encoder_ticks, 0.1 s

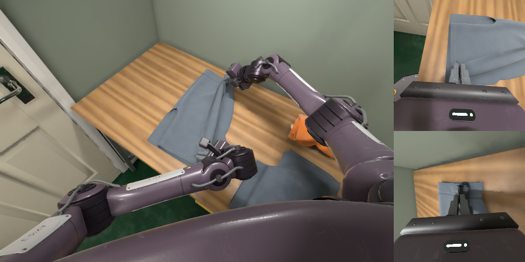R joints 50 33 -45 40 -37 -7 112, 746 -327 867, 65 23 -72, -49 -60 -64, 4. L joints 38 -4 -89 85 4 -109 122, 396 -103 885, 55 35 -76, 65 -76 11, 4. Torso joints 797. Base. Head -14 57. Camera 123 -21 1494, 52 -13 -84, -25 -97 0
2622,2418,1537,2503,1623,1963,3318,4,2477,2004,1032,3012,2090,805,3431,4,797,0,0,2048,1884,2700

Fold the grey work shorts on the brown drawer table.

2602,2418,1554,2501,1644,1991,3321,1,2477,1976,1002,2958,2090,807,3444,0,797,0,0,2048,1884,2699
